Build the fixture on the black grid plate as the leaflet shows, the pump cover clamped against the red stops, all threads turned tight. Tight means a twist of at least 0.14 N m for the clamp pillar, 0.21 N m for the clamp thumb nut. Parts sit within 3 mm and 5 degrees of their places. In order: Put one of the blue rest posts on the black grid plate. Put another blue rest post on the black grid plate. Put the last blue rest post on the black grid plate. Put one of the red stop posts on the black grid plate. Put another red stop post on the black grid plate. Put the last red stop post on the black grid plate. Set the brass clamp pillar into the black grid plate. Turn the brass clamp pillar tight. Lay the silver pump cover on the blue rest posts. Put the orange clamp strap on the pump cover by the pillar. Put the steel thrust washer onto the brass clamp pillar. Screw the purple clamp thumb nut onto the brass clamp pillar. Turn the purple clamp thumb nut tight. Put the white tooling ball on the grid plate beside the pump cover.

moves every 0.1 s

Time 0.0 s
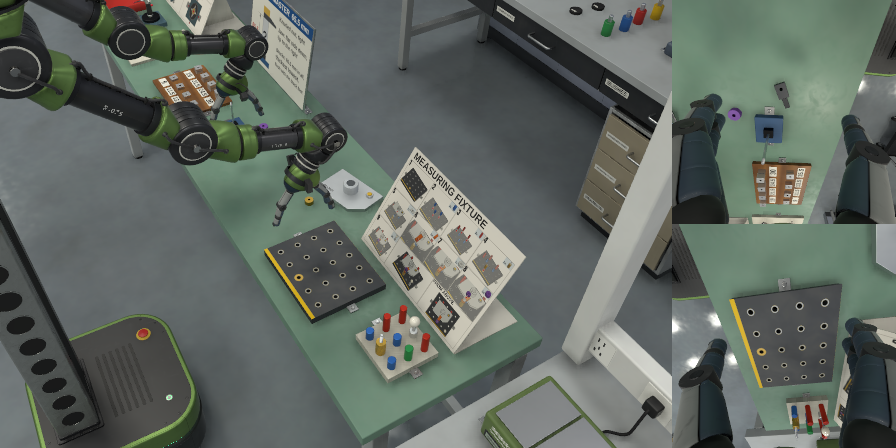C547 R480807553500600500588500548126t500425646i512574647m488574647e424720523 L428807650500600500412500452126t500575645i512426647m488426647e371721620

R498499499t500501500i500499500m500499500 L498499499t500499500i500501500m500501500
R498501501502496499500t500509500i500491500m500491500 L497501502502496499500t500491500i500509500m500509500
R499504503506491497500t500512500i500488500m500488500 L496504507506490497500t500488500i500512500m500512500
R498507505510484495500t500511499i500489499m500489499 L494507513510481495500t500489500i500511500m500511500
R497509506513477493500t500510499i500490499m500490499 L491509517513474493500t500489500i500511500m500511500
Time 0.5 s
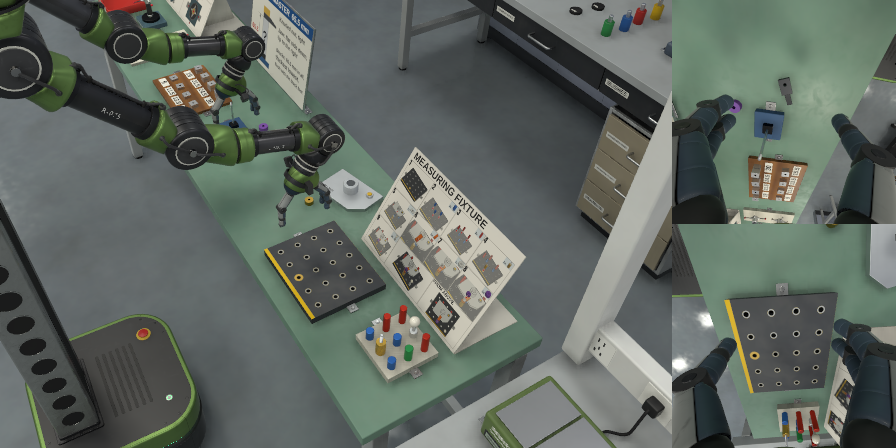C547 R480809555502600506583494556105t500438646i512560647m488560647e422723522 L427808653502600507418506443106t500562646i512439647m488439647e369723619

R495509505514472492500t500511500i500489500m500489500 L487509520514469492500t500489500i500511500m500511500
R493508505514469491500t500512500i500488500m500488500 L484509519514466492500t500489500i500511500m500511500
R491506503512468492500t500512500i500488500m500488500 L481507518513464492500t500489500i500511500m500511500
R489505501511467492500t500512500i500488500m500488500 L480505515512463492500t500489500i500511500m500511500
R487503499509466492500t500512500i500488500m500488500 L477502513510462492500t500489500i500511500m500511500
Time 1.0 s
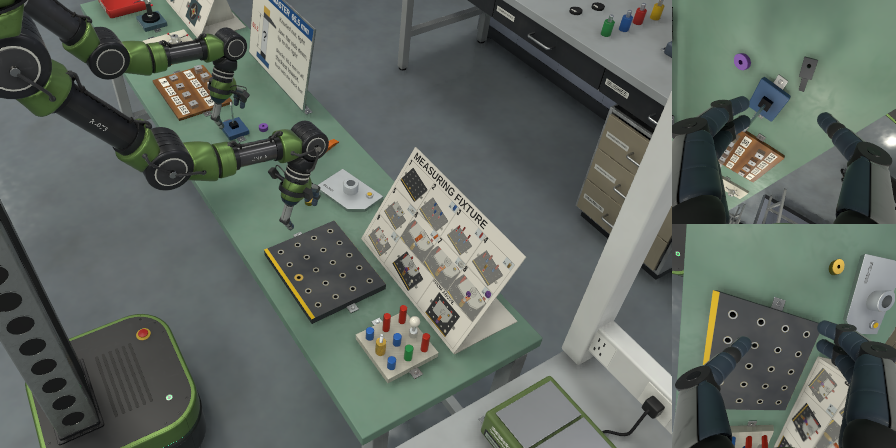C547 R478812557506597526552475582069t500456645i512542647m488542647e411732517 L421812661505596526453525415072t500545646i512456647m488456647e357732616

R484501497508466491500t500512500i500488500m500488500 L475500510509462492500t500500499i500501500m500501500
R482499494506465492500t500512500i500488500m500488500 L473498506507462493500t500491499i500507499m500507499
R480497491505465492500t500512500i500488500m500488500 L472497503505461493500t500496500i500504500m500504500
R479495488503465492500t500512500i500488500m500488500 L471495499504461492500t500495500i500505500m500505500
R478494485501465492500i500492500m500492500 L471494496502461492500t500489498i500509499m500509499
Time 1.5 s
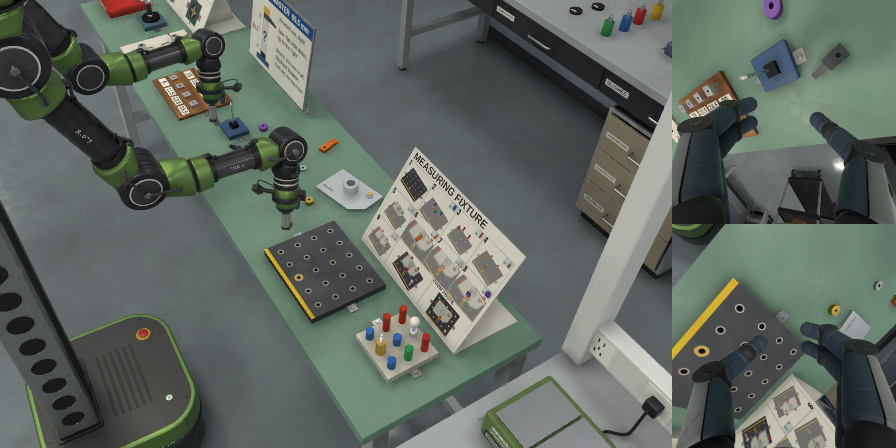C547 R471811555502594535507465593033t500475646i512525647m488525647e398740510 L411811663498594535504535406057t500537645i512463647m488463647e343740610

R478492483499465492500t500509497i500493498m500493498 L470492493500461492500t500479495i500516497m500516497
R477491480497465492500t500504500i500497500m500497500 L470491490499461492500t500502500i500499500m500499500
R477489477496465492500t500507498i500494499m500494499 L470489486497461492500
R476487474494465492500t500516494i500487496m500487496 L471488483495461492500
R476485472492465493500t500502500i500498500m500498500 L473485480493461491500t500505501
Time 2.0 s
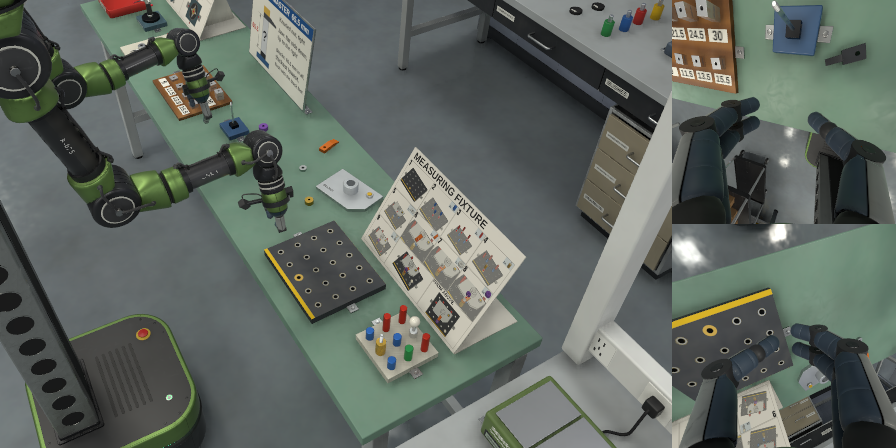C547 R463807546496595530460471587007t500489641i512513644m488513644e385745502 L400807659491595529553529421054t500536645i512465646m488465646e330745602

R477483469490465493500t500508497i500493498m500493498 L474483477492462491500
R478481467488466492500t500491504i500506503m500506503 L476481474491462490500
R479479465487467492500i500505502m500505502 L477479472489463490500
R480478465486469493500 L480478472488465490500
R482478466486472493500 L483477472488469490500
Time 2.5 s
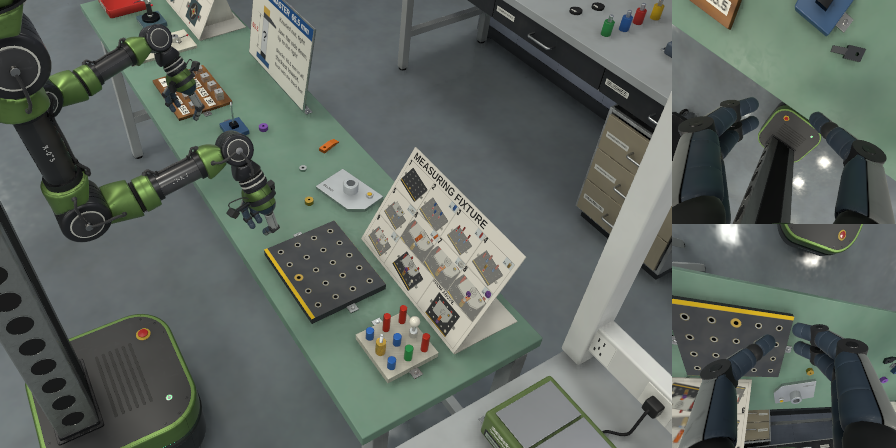C547 R455800533496599512424489564020t500481645i512518646m488518646e371747494 L391800648493599511588511454056t500537645i512464646m488464646e317747592

R485480470487477494500 L487479476489474492500
R489483475489482495500 L491483480491480493500
R493488483493488497500 L494488486493486495500
R496492490
hold
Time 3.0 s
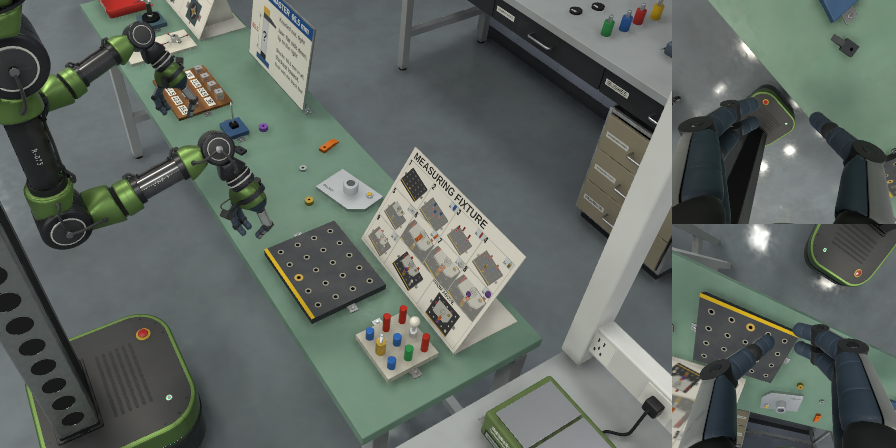C547 R451795525500600500412500548021t500481645i512518646m488518646e363748489 L388795642500600500597500474056t500537645i512464646m488464646e311748586

R499498498499499500500
hold
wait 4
R498500500 L498499499
hold
hold
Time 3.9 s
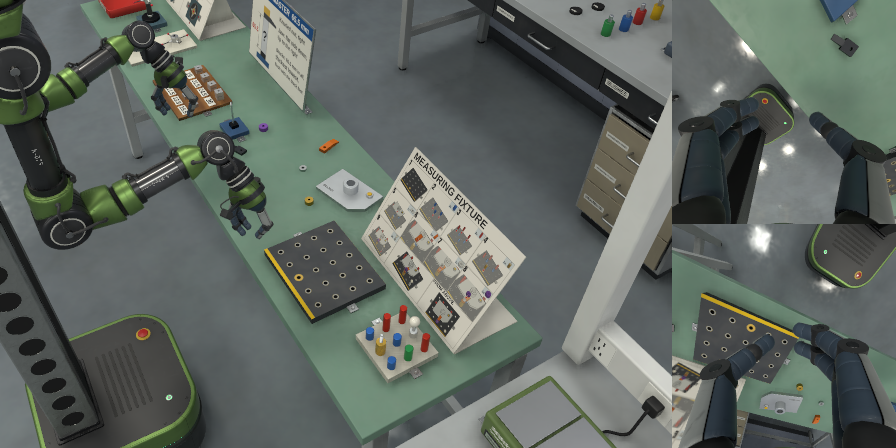C547 R451795525500600500412500548021t500481645i512518646m488518646e363748489 L388794642500600500597500475056t500537645i512464646m488464646e310748585

hold
R499499499 B500499500
B502495500
B505486501
B508476501
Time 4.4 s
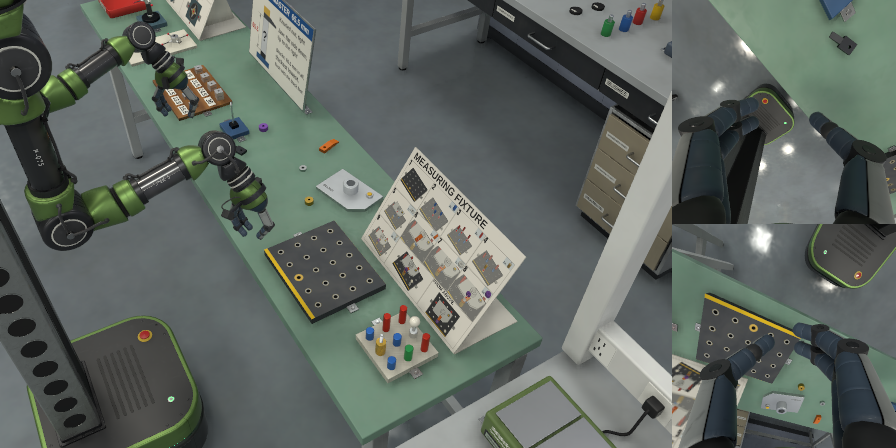C547 R453794524500600499412500548021t500481645i512518646m488518646e364748488 L390795640500600499597499475056t500537645i512464646m488464646e312748584

B511467502
B515459502
B517451502
B519445502
B521440503
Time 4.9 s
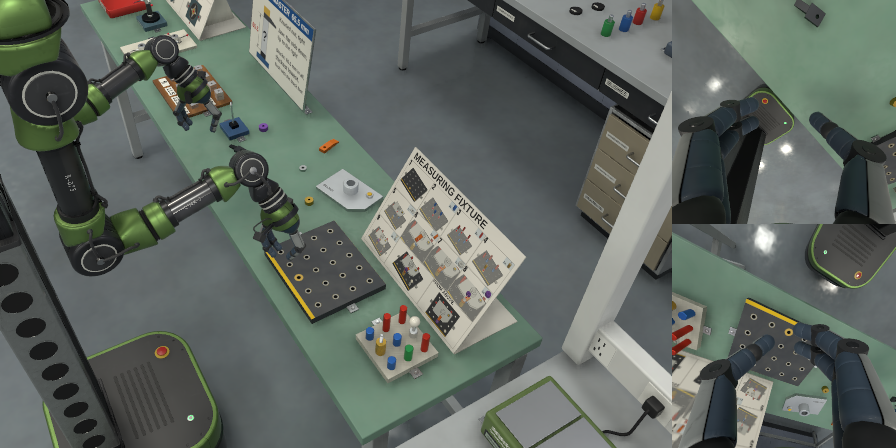C547 R473794506500600500412500547021t500481645i512518646m488518646e382748472 L409794622500600500597500476056t500537645i512464646m488464646e329748567

B523437503
B523434503
B523433503
B523433504
B523435504
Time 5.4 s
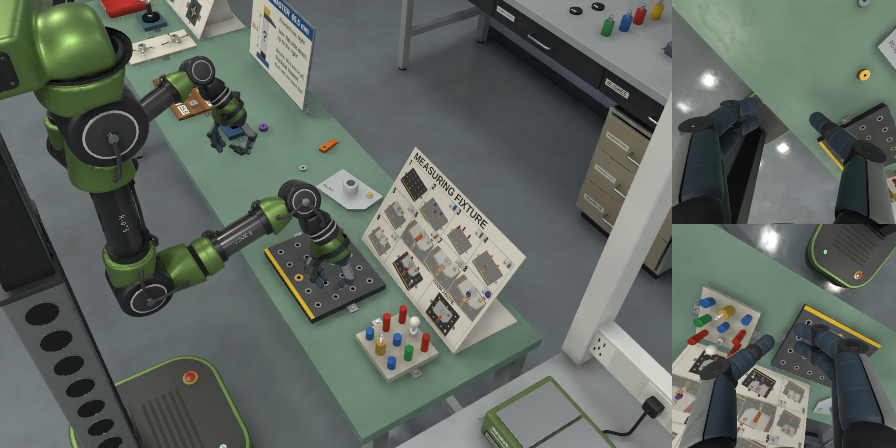C547 R498794486500600500411500546021t500481645i512518646m488518646e410748448 L433794601500600500597500477056t500537645i512464646m488464646e356748543

B522438503
B520443502
B518449502
B516455502
B513463502
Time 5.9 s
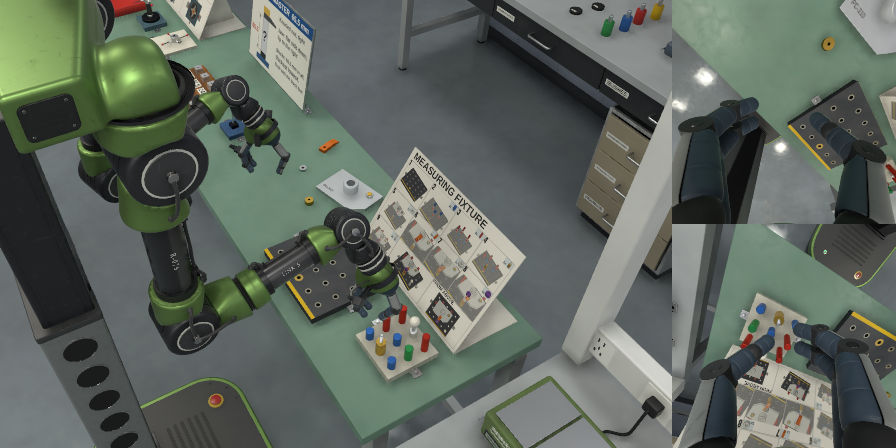C547 R523795465499600500411500545021t500481645i512518646m488518646e434748428 L457794580500600500597500478056t500537645i512464646m488464646e379748523

B510472502
B506481501
B503491500
hold
hold
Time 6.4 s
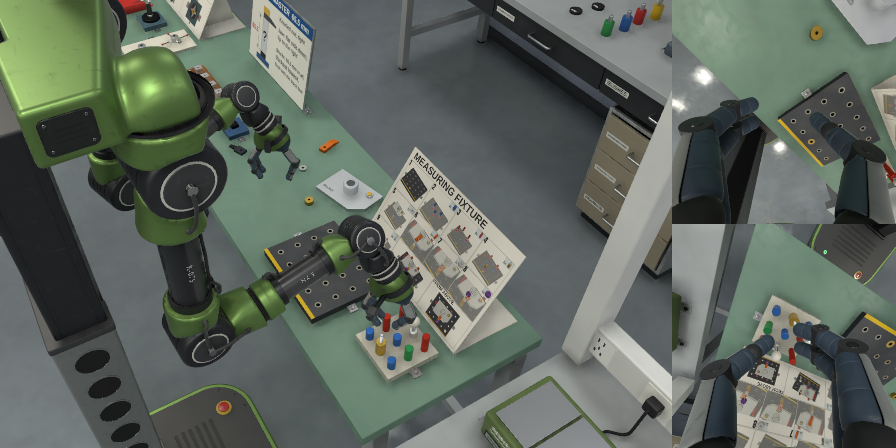C547 R528794461500600500411500545021t500481645i512518646m488518646e441748422 L462794575500600500598500478056t500537645i512464646m488464646e385748517

hold
hold
hold
hold
hold
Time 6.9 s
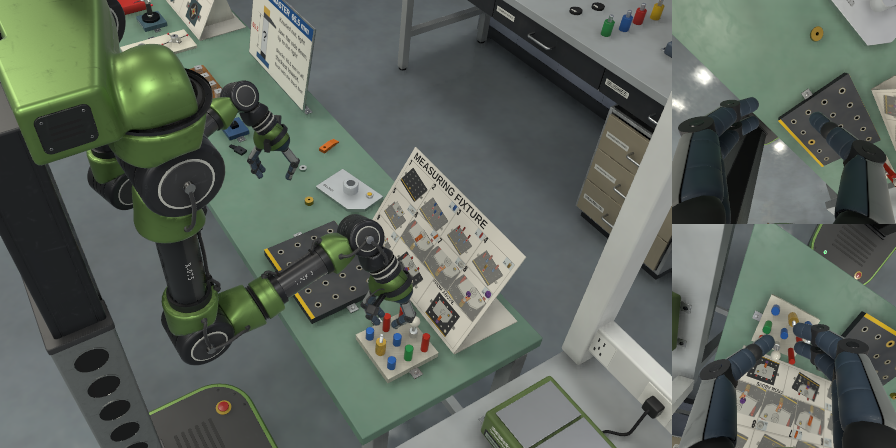C547 R528795461500600500411500545021t500481645i512518646m488518646e441748423 L462794576500600500598500478056t500537645i512464646m488464646e385748517

hold
hold
R497500505500497500500 L497488502
R496503510500493500500 L495477506500499500500
R493516519500486500500 L488465516500497500500
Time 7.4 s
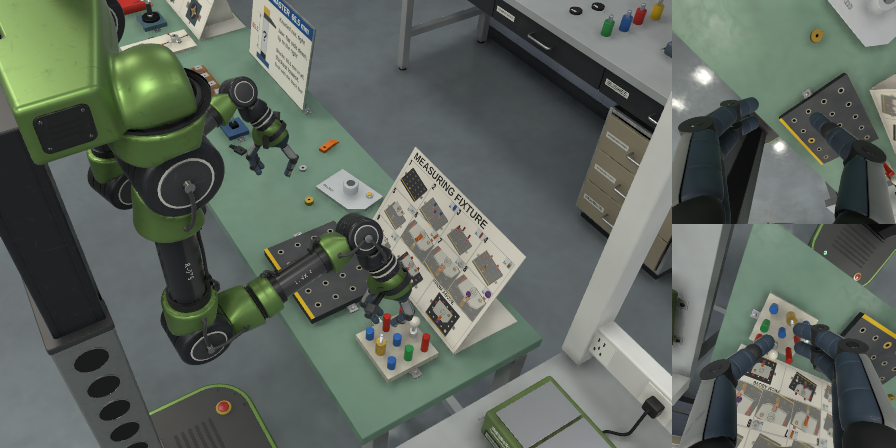C547 R528795463500600500409500541021t500481645i512518646m488518646e441748423 L461791577500600500598500478056t500537645i512464646m488464646e386748517

R491529526500480500500 L479460527500494500500
R488540532500477500500 L471458537500491500500
R487545535501477499500 L467458542500490500500
R487545534501478499500 L465459545500489500500
R488541531501479499500 L464459546500489501500
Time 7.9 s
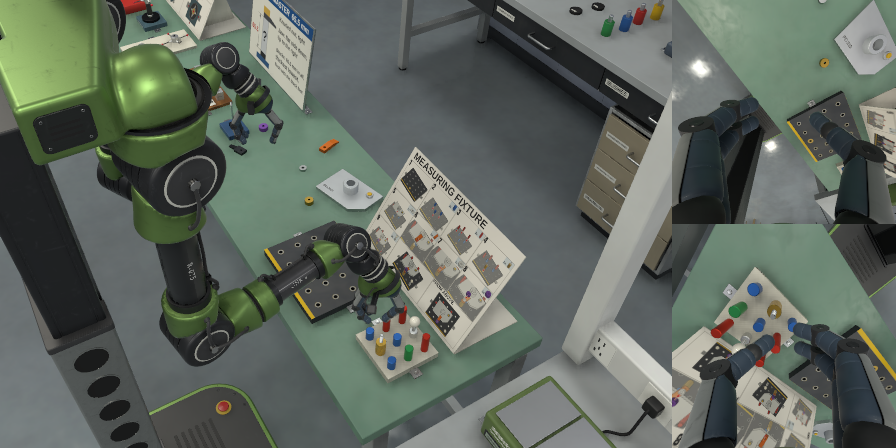C547 R524810475500600499401500514021t500481645i512518646m488518646e441748422 L450775591501600500599499490056t500537645i512464646m488464646e390748522

R491532522501483500500 L464460546500489501500
R494522514501487500500 L464460545500489501500
R497512506 L464460545500489501500
L466461543500490501500
L470466537500491501500
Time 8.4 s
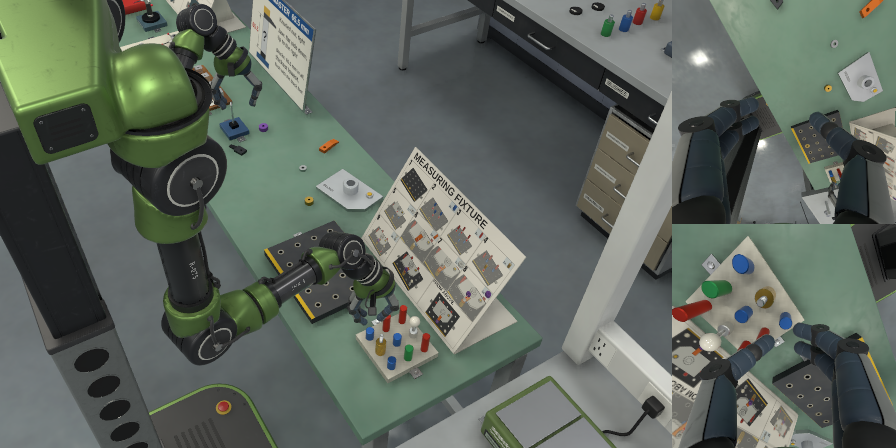C547 R522817480500600500400500500021t500481645i512518646m488518646e442748422 L438761607501600500600499503056t500537645i512464646m488464646e394746535

L476473530501493501500
L484482519
hold
L496495503500499500500
L498498500
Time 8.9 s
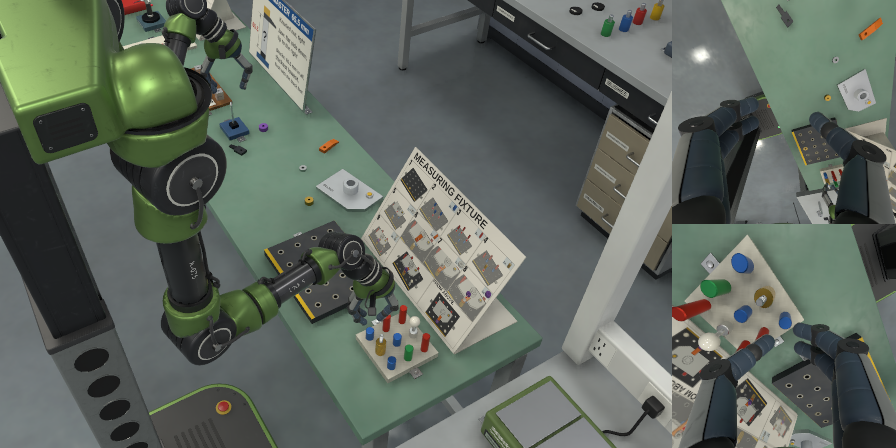C547 R522818480500600500400500500021t500481645i512518646m488518646e441748422 L432755615500600500600500509056t500537645i512464646m488464646e395745543

L499499499
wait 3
R500500499 L500499498
hold
L500499498
hold
hold
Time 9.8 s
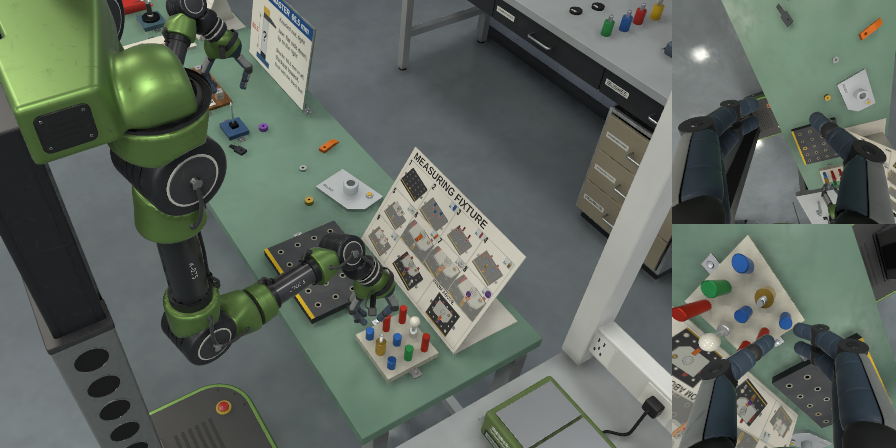C547 R522818480500600500400500500021t500481645i512518646m488518646e442748422 L432754615500600500600500510056t500537645i512464646m488464646e395745543

R500509499
R500519498
R500528498500499500500
R500531498
R499528499
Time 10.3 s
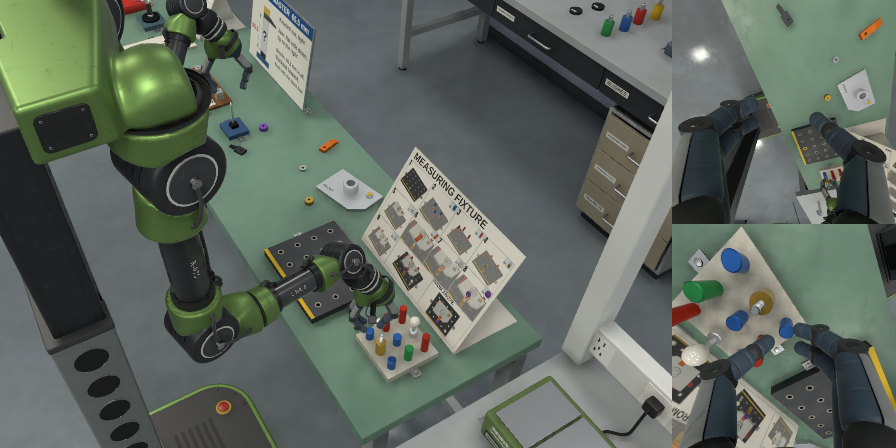C547 R522826480500600500400500499021t500481645i512518646m488518646e443748423 L432755615500600500600500510056t500537645i512464646m488464646e395745543

R499523499
R499514499
hold
hold
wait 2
R500500499t500505500i500495500m500495500
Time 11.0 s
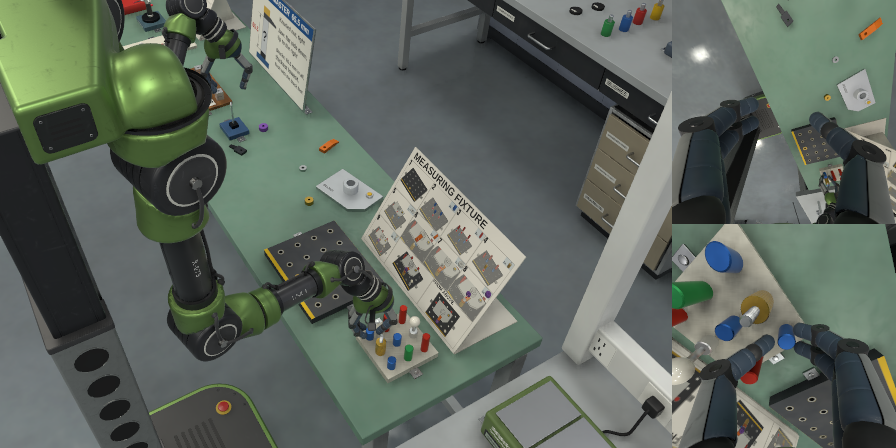C547 R522831480500600500400500499021t500481645i512518646m488518646e444748424 L432755615500600500600500510056t500537645i512464646m488464646e395745543

hold
Rt500505500i500495500m500495500
Rt500505500i500495500m500495500
Rt500501500i500499500m500499500
Rt500505497i500495498m500496498
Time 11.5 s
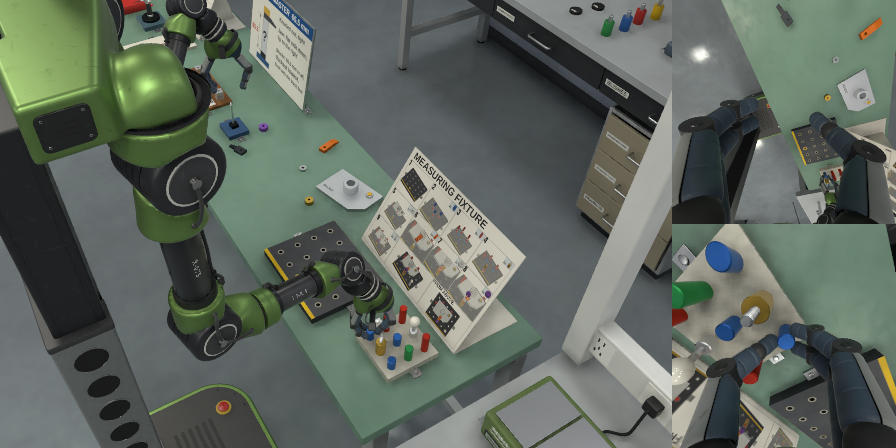C547 R522831480500600500400500499012t500485646i512515647m488514647e444748425 L432755615500600500600500510056t500537645i512464646m488464646e395745543

Rt500510495i500492496m500493496
Rt500513494i500490496m500490496
R499494499
R499485499m500491497
R499475501t500511496
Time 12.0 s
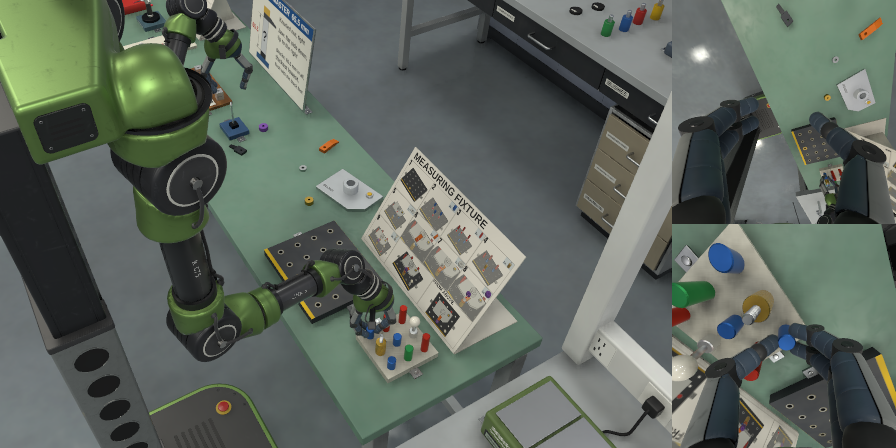C547 R522829480500600500400500499010t500487644i512514646m488513646e443748424 L432755615500600500600500510056t500537645i512464646m488464646e395745543

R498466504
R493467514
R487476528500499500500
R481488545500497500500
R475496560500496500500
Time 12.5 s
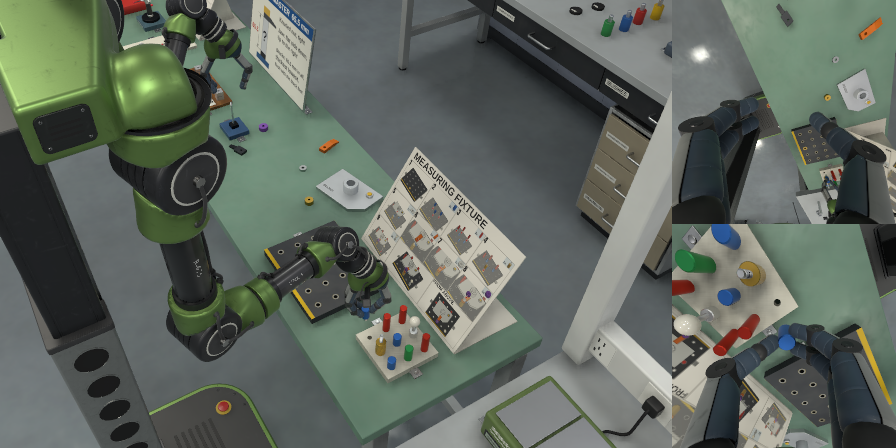C547 R518819489500600500400500497009t500487645i512514646m488513646e444748424 L432754615500600500600500510056t500537645i512464646m488464646e395745543

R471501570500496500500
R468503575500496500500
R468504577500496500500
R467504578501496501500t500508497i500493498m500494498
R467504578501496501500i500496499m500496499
